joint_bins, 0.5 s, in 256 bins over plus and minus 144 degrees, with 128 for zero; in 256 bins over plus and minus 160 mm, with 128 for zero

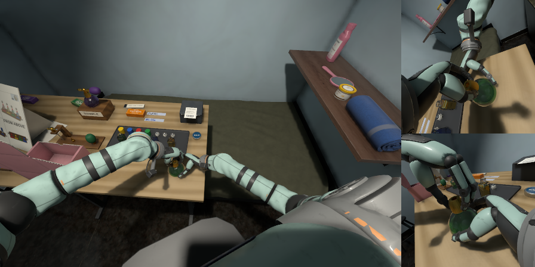R joints 6 25 -26 91 87 -34 20, 417 -81 28, -4 87 -48, 100 3 -2, 62, tips 13 2 105, 18 76 105, 4 77 106. L joints 61 23 -74 84 84 -53 1, 416 -76 73, 0 1 -100, -15 99 1, 19, tips 13 -24 104, 20 -56 105, 5 -56 105. Torso joints 327. Base. Head -24 48. Camera 89 -33 652, 57 -27 -77, -41 -91 2

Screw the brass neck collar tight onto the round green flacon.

128 128 128 128 128 128 128 149 128 128 128 128 128 128 128 128 128 133 115 133 101 163 97 78 14 128 128 128 128 128 128 128 128 128 128 128 128 128 128 128
